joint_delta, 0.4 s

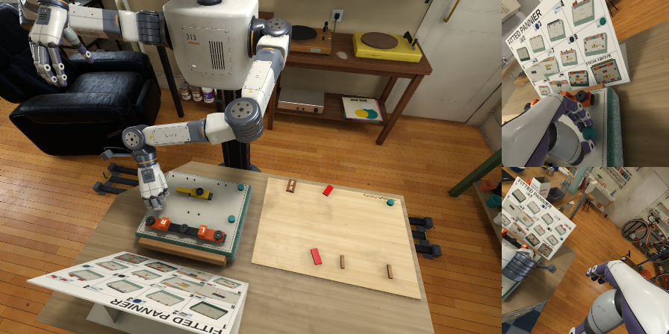R joints 113 69 -67 128 -88 100 -122, 408 -265 451, 0 0 -100, 100 0 0, 96, tips 15 -12 123, 21 106 124, 4 106 125, -13 107 122, -28 104 102. L joints 76 -2 -98 77 43 -93 113, 568 -80 92, 1 -2 -100, -87 -49 0, 16, tips 15 -31 124, 24 -62 125, 6 -62 124, -10 -42 56, -22 -41 51. Torso joints 787. Base. Camera 889 315 772, -61 -13 -78, -21 98 -1

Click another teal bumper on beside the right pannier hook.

R501500501499501501499500 L466500531494454484482485t501486496i499506498m500507497r500500500l501500500 T499 B500500500
